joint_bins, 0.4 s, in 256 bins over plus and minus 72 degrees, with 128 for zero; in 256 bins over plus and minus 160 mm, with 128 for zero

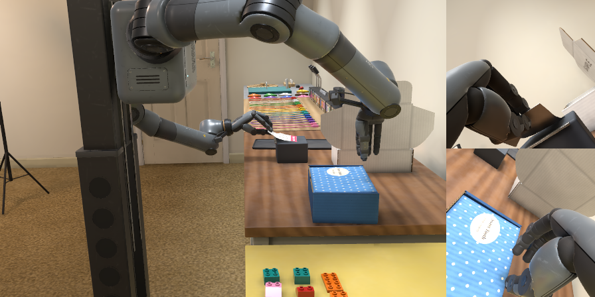R joints 84 56 -108 82 -33 35 106, 573 -75 938, 0 0 -100, 20 98 0, 28, tips 17 25 123, 26 69 125, 6 69 124, -15 70 121. L joints -42 2 18 101 -29 47 43, 346 425 894, 88 0 -47, -47 0 -88, 0, tips 17 -40 123, 24 -51 125, 6 -54 124, -13 -47 120. Torso joints 708. Base. Camera 297 -1220 1247, -7 97 -25, 100 6 -4

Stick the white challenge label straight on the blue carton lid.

128 128 128 128 128 128 128 75 128 128 128 128 128 128 128 128 128 128 128 128 109 145 125 156 119 103 153 0 128 129 129 128 128 128 128 129 127 128 128 128 128 128 128 128
